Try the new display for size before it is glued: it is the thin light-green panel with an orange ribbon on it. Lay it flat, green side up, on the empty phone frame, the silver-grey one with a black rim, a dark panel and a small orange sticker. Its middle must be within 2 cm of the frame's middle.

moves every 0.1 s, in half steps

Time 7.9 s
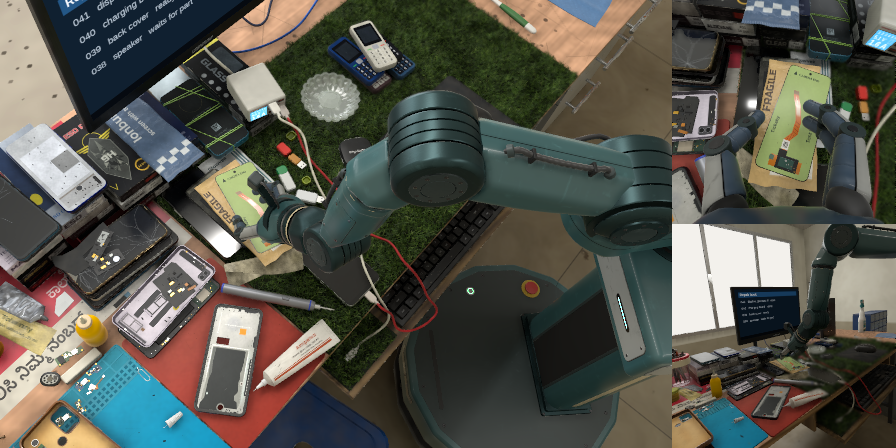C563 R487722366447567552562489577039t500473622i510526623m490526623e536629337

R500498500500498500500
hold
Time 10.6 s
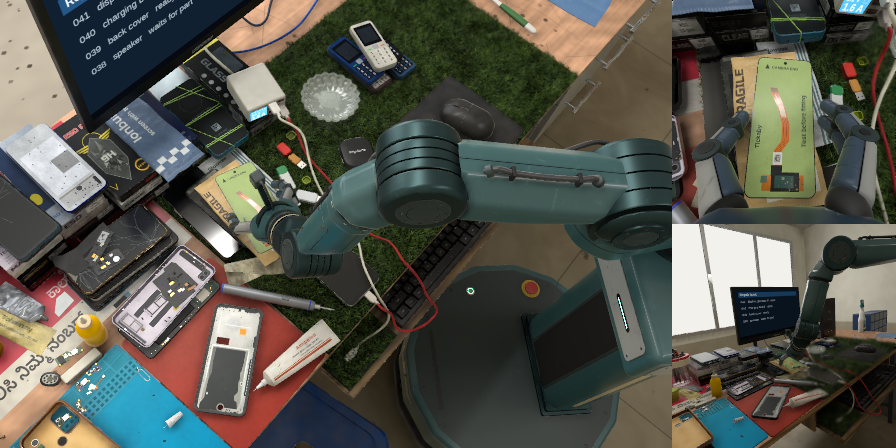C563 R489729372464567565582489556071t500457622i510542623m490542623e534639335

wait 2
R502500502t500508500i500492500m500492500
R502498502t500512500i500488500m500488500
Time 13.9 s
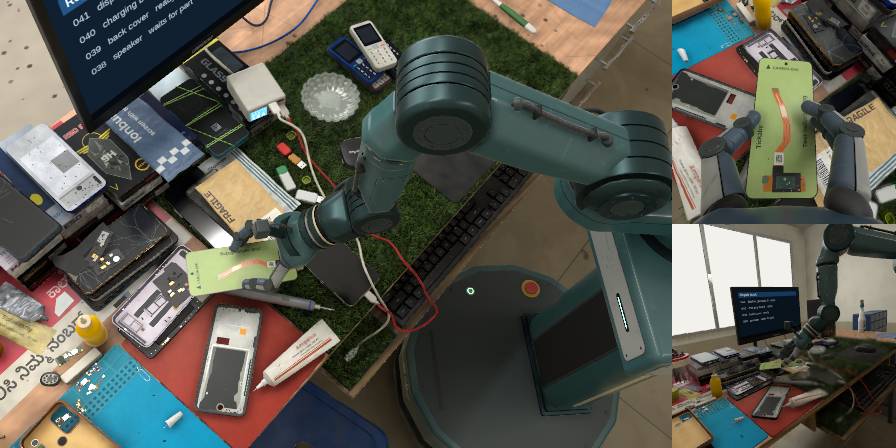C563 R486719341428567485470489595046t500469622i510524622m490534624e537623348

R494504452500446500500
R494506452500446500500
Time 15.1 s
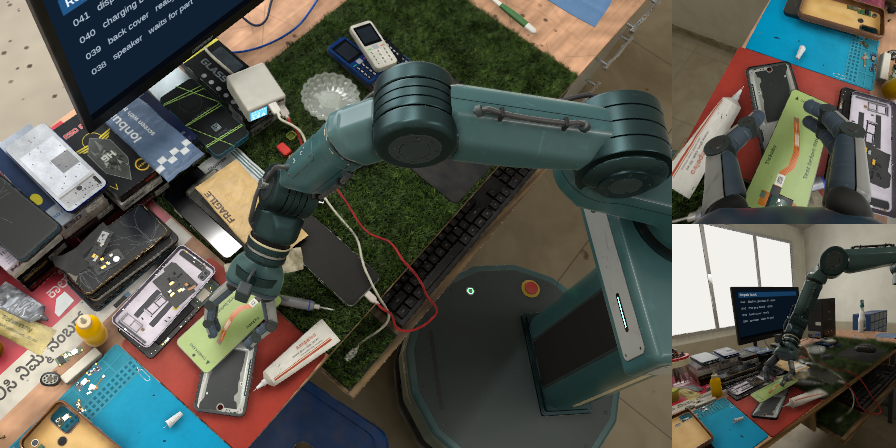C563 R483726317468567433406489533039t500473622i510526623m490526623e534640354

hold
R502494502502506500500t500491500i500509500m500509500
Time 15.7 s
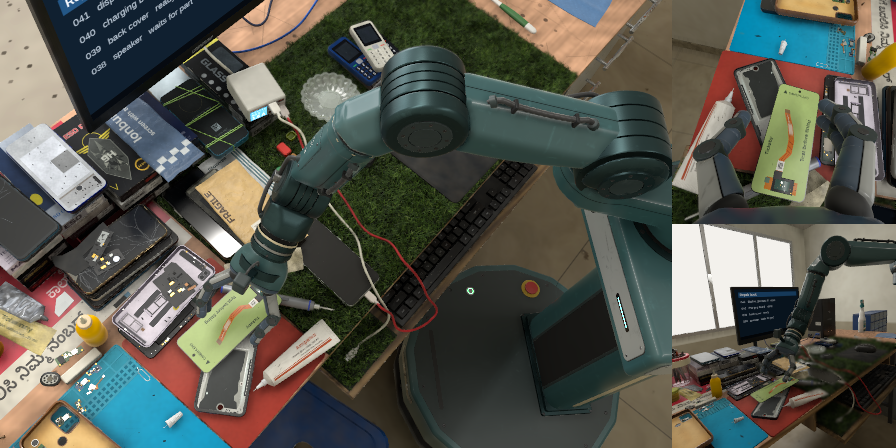C563 R482722322458571443414489550069t500457622i510541624m490541623e535633353

R496496528508532495500
R497500518506524498500
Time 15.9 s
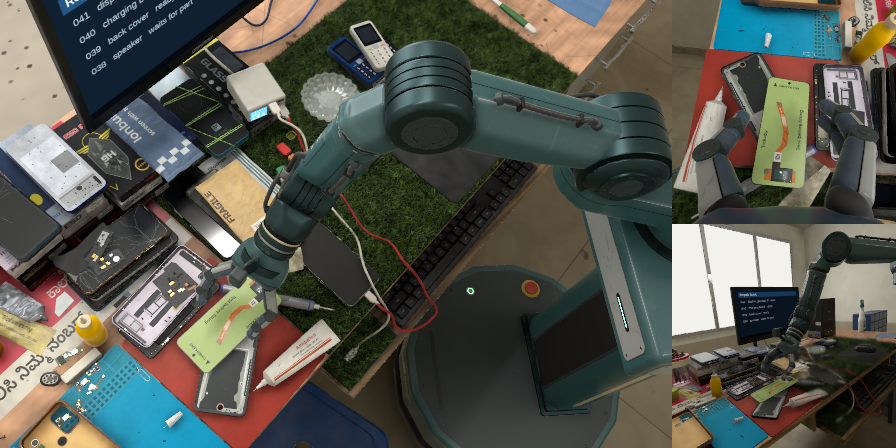C563 R482722325453573450420489559071t500457622i510542623m490542623e535630353

R501502510504516498500
R502502504502510498500i500501500
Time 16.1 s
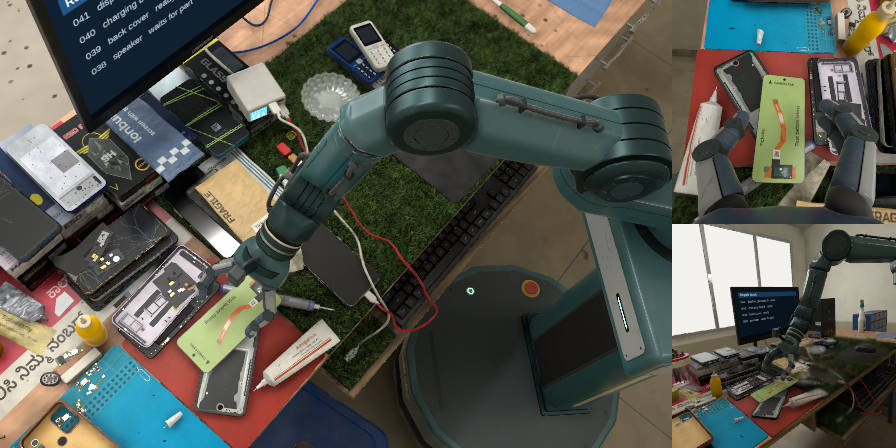C563 R482722325451574453423489562071t500457622i510542623m490542623e535629352

hold
hold
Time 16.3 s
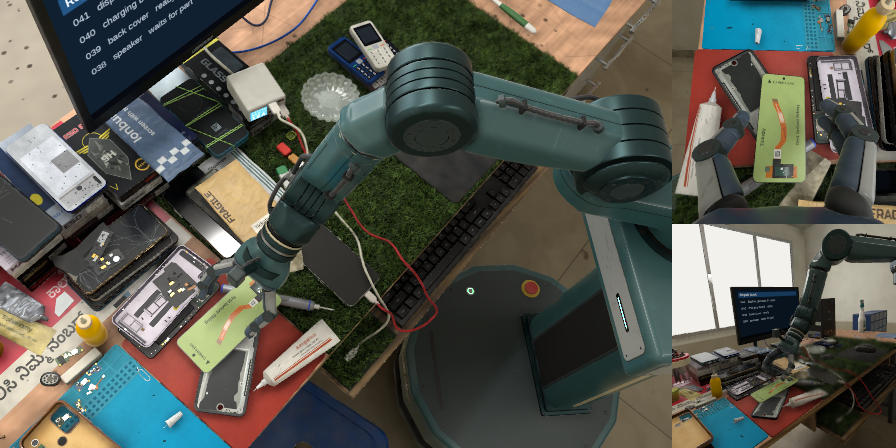C563 R482723325451574453423489563071t500457622i510543623m490542623e535629351

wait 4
R502498500
hold
hold
R502506502t500502500i500499500m500499500
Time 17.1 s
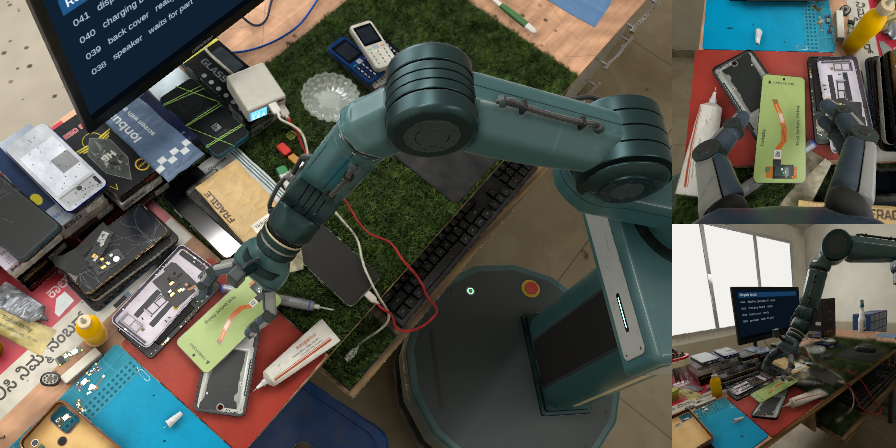C563 R482723325451574453423489563071t500457622i510543623m490542623e535629351

R504514504t500505500i500496500m500496500
R504522506
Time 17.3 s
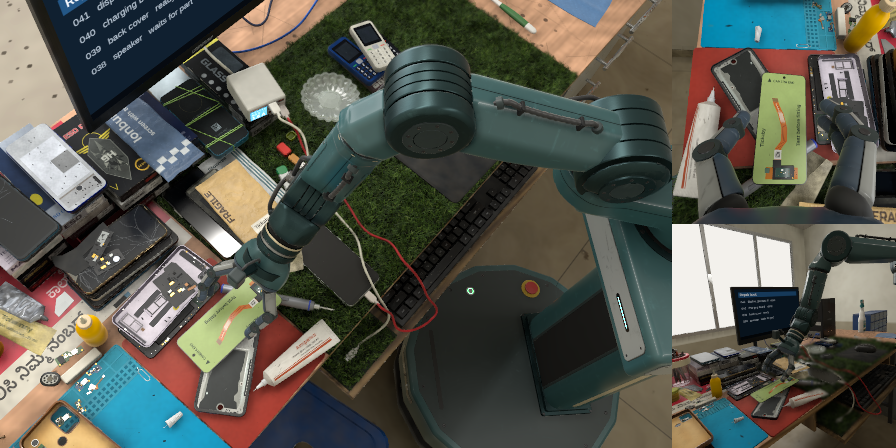C563 R482724325451574453423489563068t500458622i510542623m490541623e535630351

R502524506t500501500i500501500m500501500
R502520504500500498500t500506500i500495500m500495500
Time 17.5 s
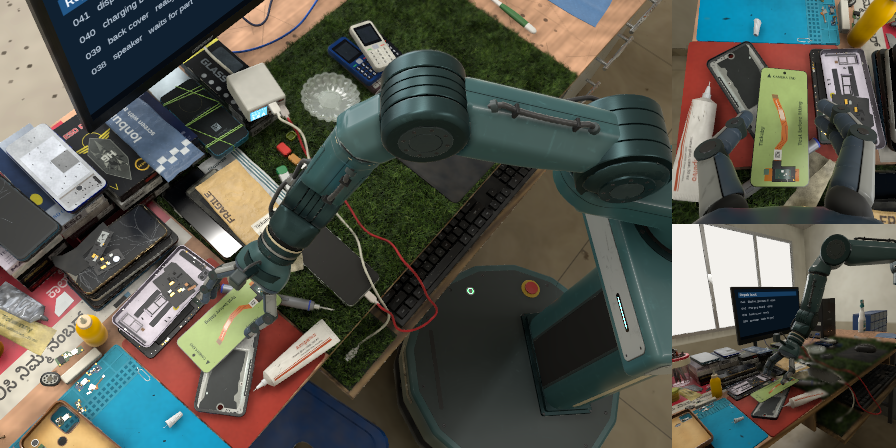C563 R482727326451574453423489563064t500461622i510540623m490539623e535633352

R502514502t500500499i500498500m500498500
R502508502t500506500i500493500m500493500
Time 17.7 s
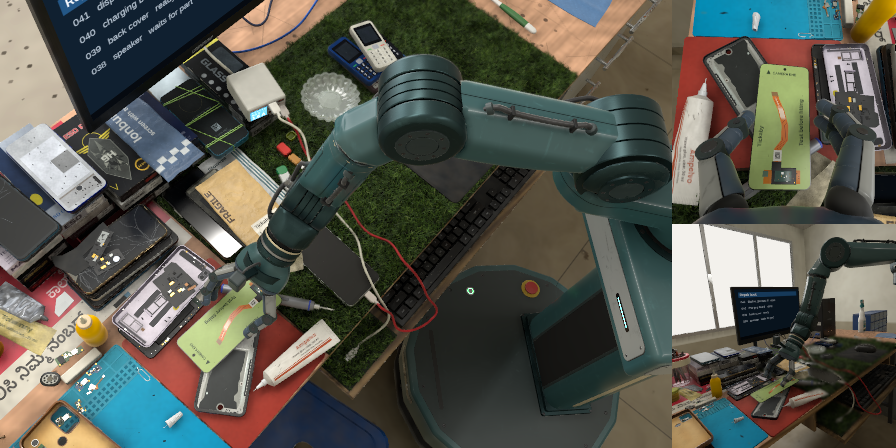C563 R482729326452574453423490563060t500463622i510538623m490537623e534635352

R502504502t500516497i500486498m500486498
Rt500499501i500501500m500501500
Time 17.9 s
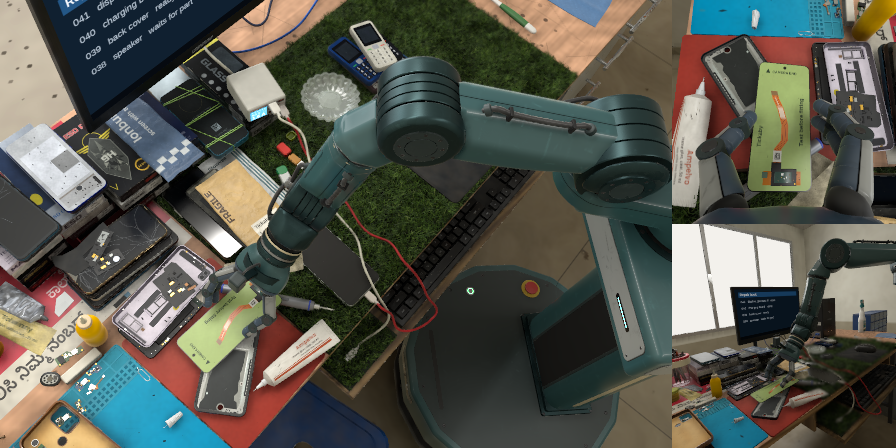C563 R482729326452574453423490563051t500468622i510533623m490533623e534635352

Rt500494500
Rt500490501
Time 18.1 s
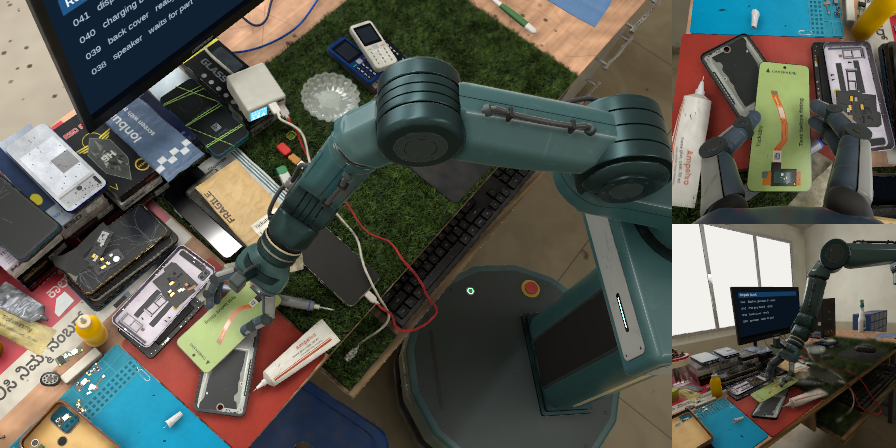C563 R482729326452574453423490563053t500466622i510534623m490534623e534635352

Ri500503500
hold
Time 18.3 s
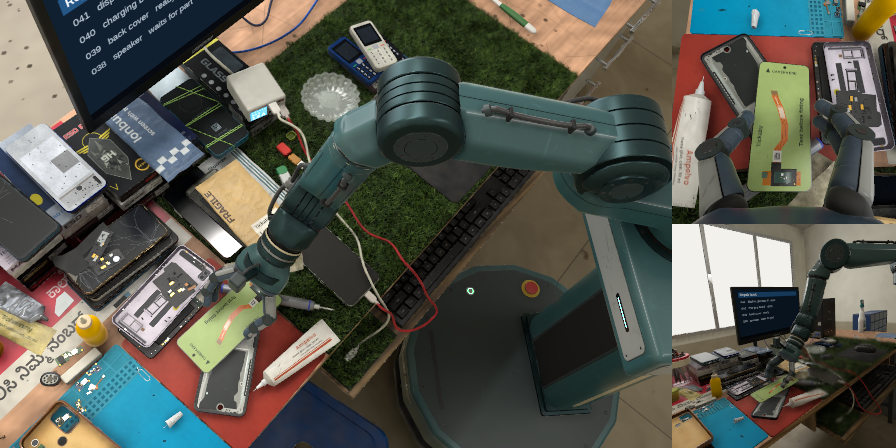C563 R482729326452574453423490563061t500462622i510537623m490537623e534635352

hold
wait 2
R504504502498500502500
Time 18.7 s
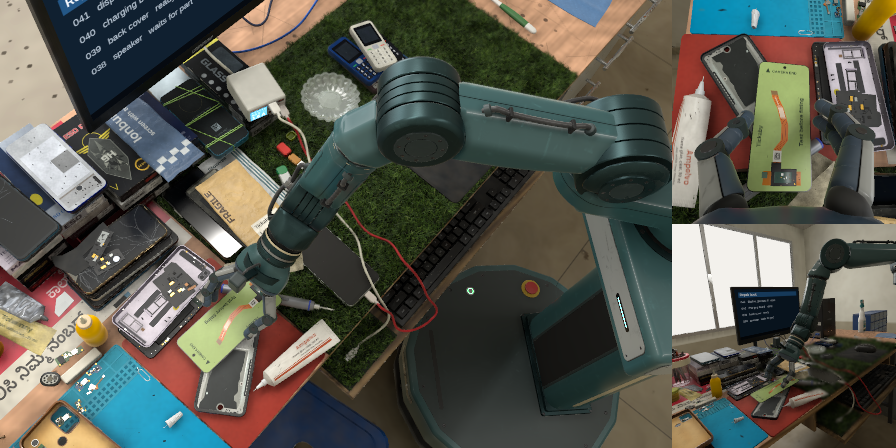C563 R482730326452574453423490563061t500462622i510537623m490537623e534635352

R504510502
R504512502
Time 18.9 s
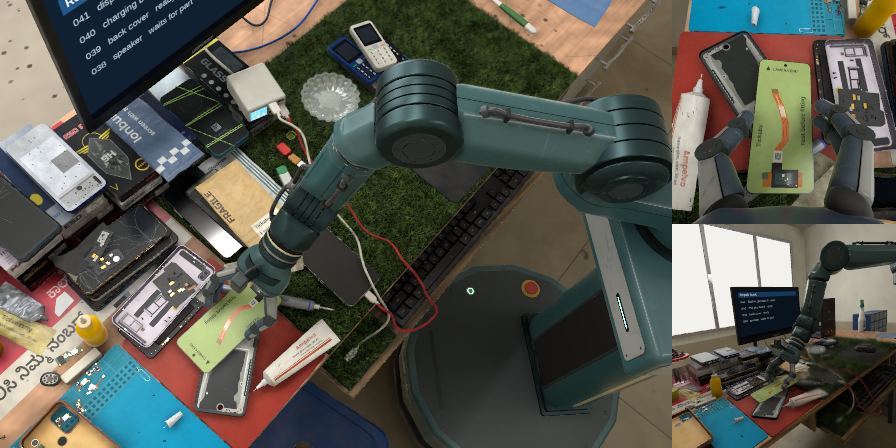C563 R482731326451574453423490563061t500462622i510537623m490537623e534636352

R502510502
R502506500
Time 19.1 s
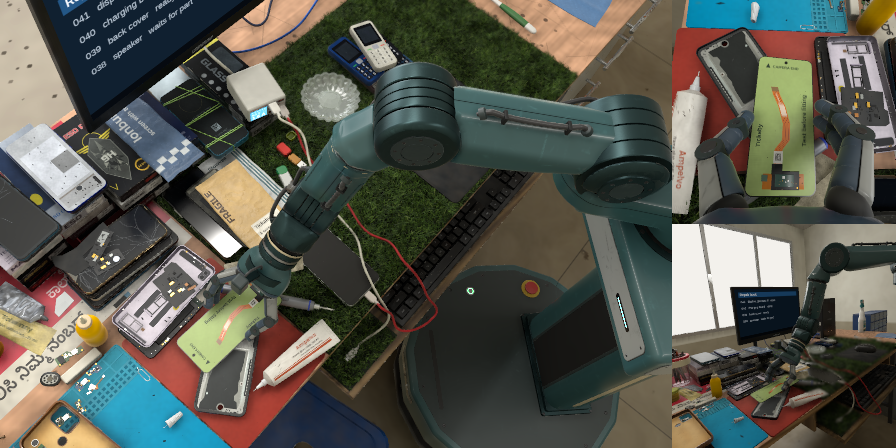C563 R482732326451573453423490563061t500462622i510537623m490537623e534638352

hold
hold
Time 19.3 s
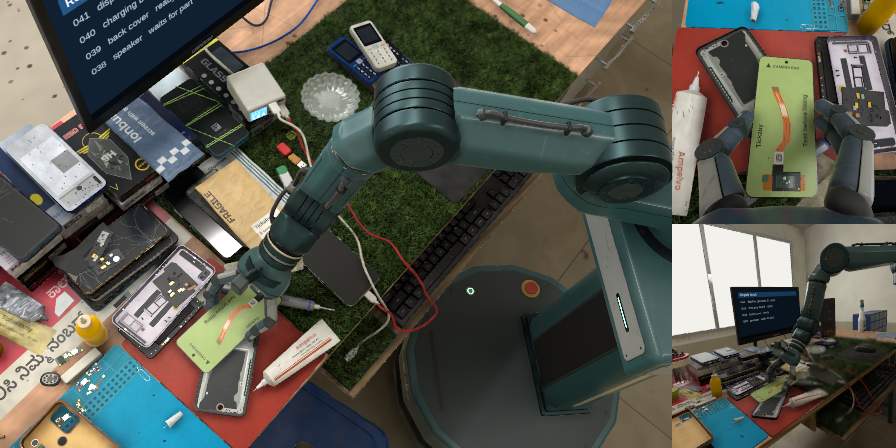C563 R482732326451573453423490563061t500462622i510537623m490537623e534638352

R502500502
hold
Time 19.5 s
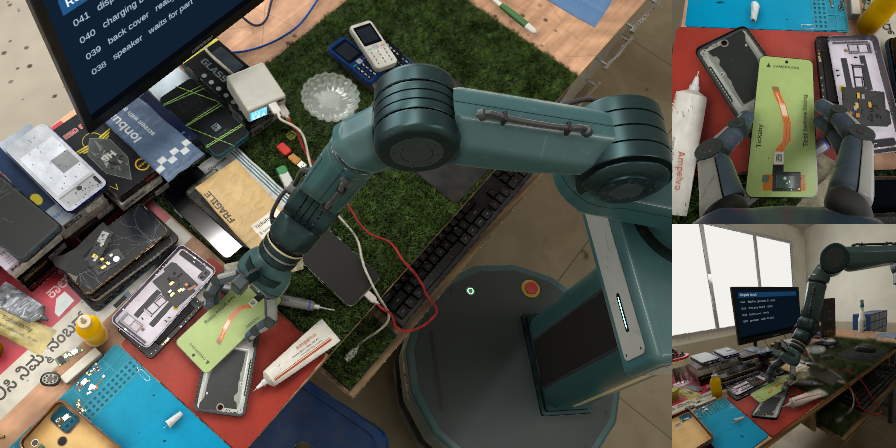C563 R482733326451573453423490563061t500462622i510537623m490537623e534638352

hold
hold
R502500502
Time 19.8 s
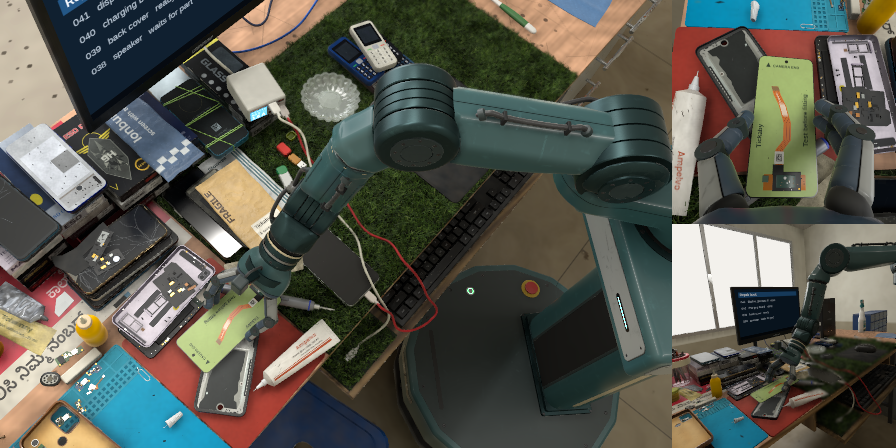C563 R482733326451573453423490563061t500462622i510537623m490537623e534638352

hold
hold
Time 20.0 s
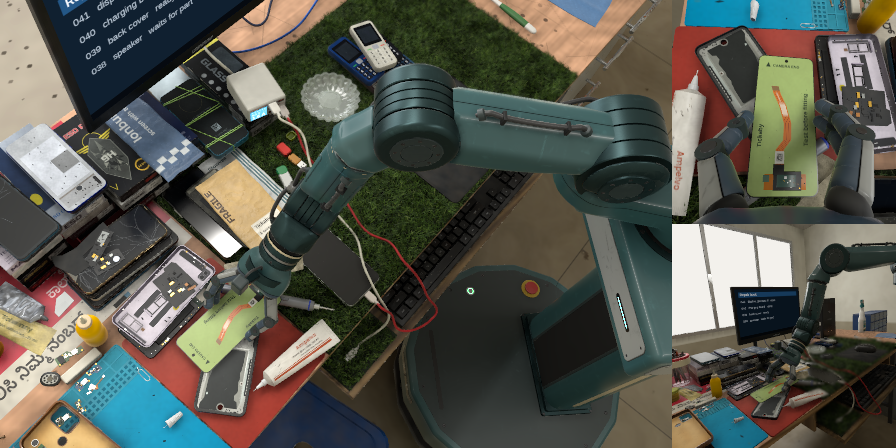C563 R482733326451573453423490563061t500461622i510537623m490537623e534638352

hold
R502500500
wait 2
R502500502i500496500m500496500
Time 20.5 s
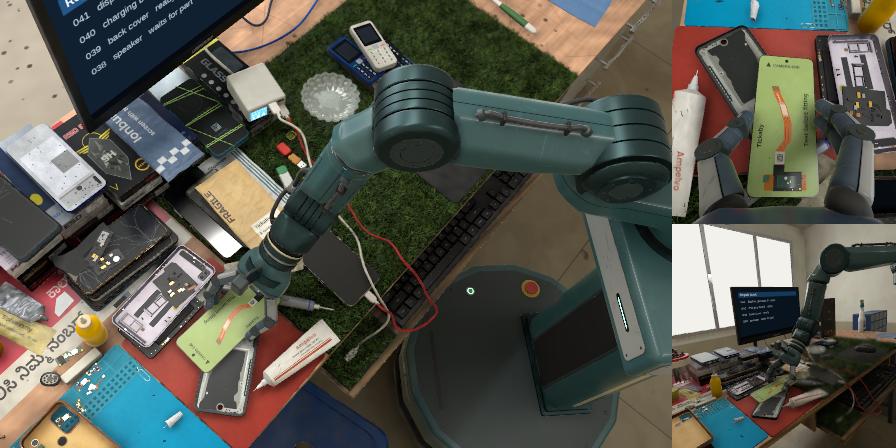C563 R482733326451573453423490563061t500461622i510537623m490538623e534638352

Ri500493500m500493500
Rt500504500i500498500m500497500
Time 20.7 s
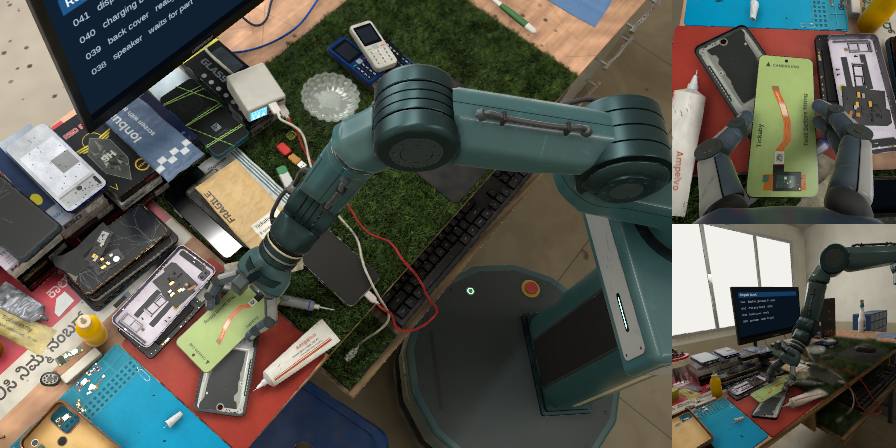C563 R482733326451573453423489563059t500461622i510533623m490535623e534639352

Rt500507500i500498500m500497500
hold
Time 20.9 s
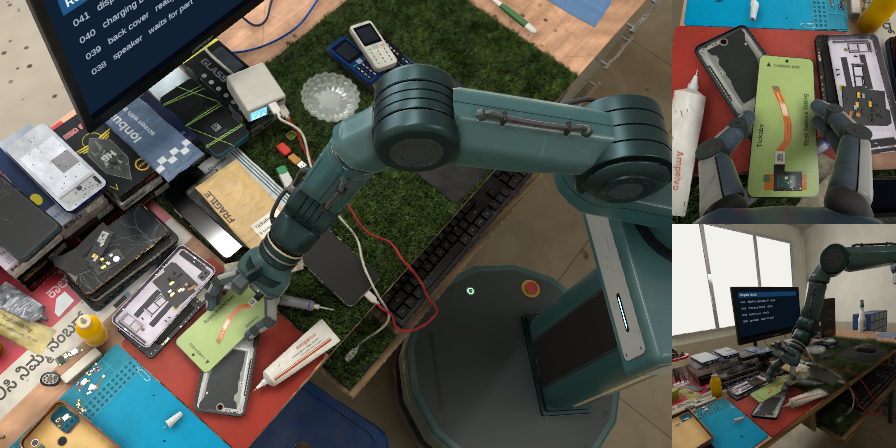C563 R482733326451573453423489563056t500464622i510533623m490536623e534639352

Rt500508499i500497499m500495499
Rm500493499
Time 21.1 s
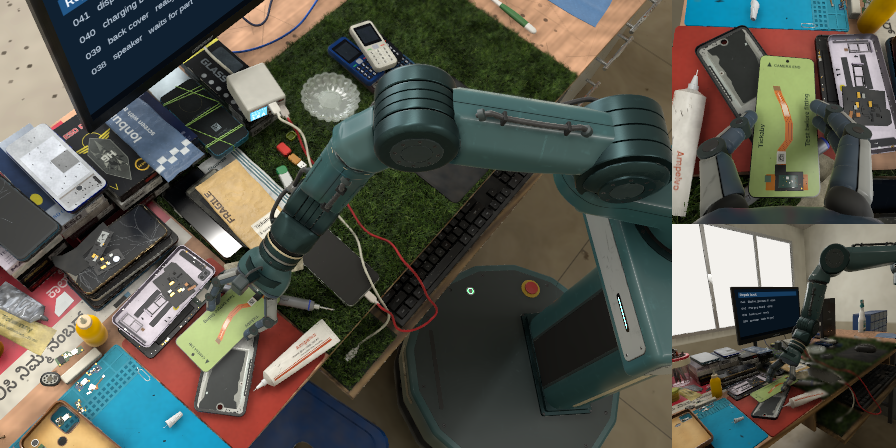C563 R482733326451573453423490563054t500466622i510532623m490536623e534639352

Rt500507499i500497499
Rt500506500i500497500m500493500
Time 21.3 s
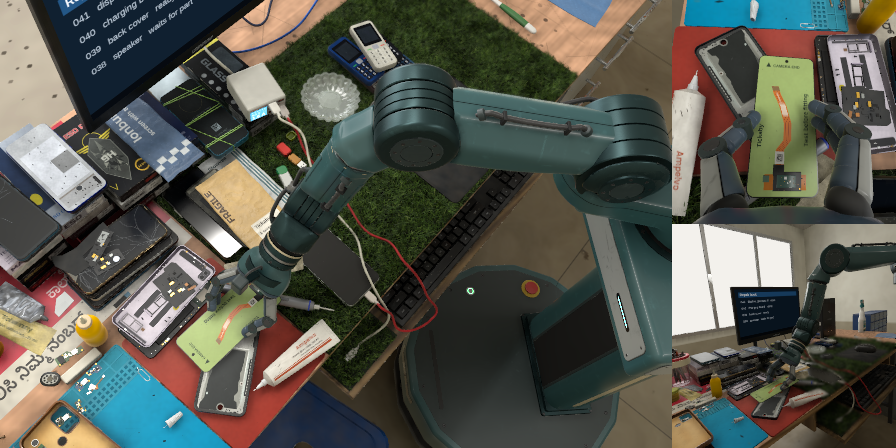C563 R482733326451573453423490563049t500469622i510530622m490535623e534638352

Rt500505500i500497500m500493500
Rt500506499i500497500m500492499
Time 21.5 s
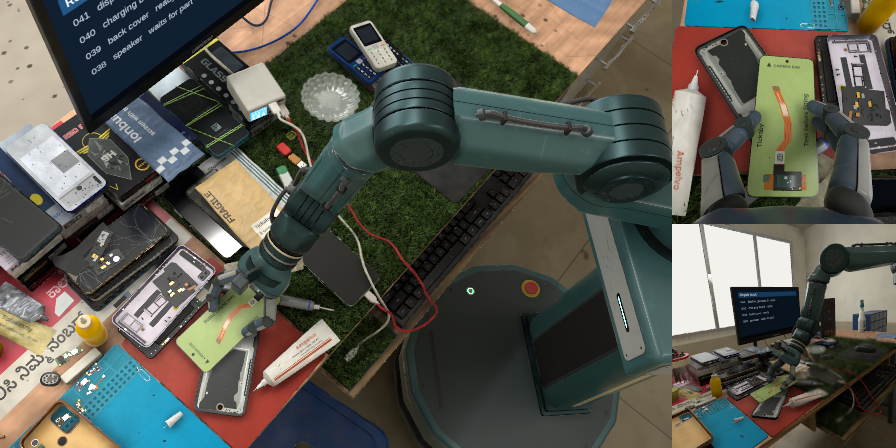C563 R482733326451573453423490563048t500469622i510528623m490535623e534638352

Rm500492499
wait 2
R502496500
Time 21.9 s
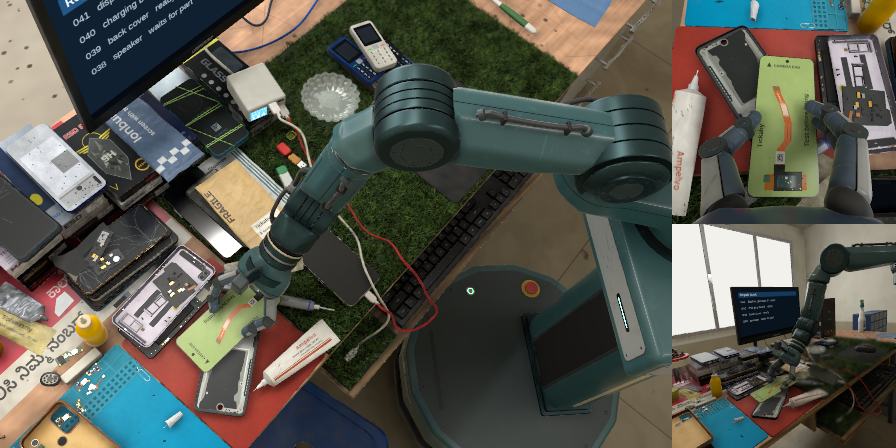C563 R482733326451573453423490563047t500470622i510527622m490536623e534638352

R502492498500498500500
R502490494498494500500
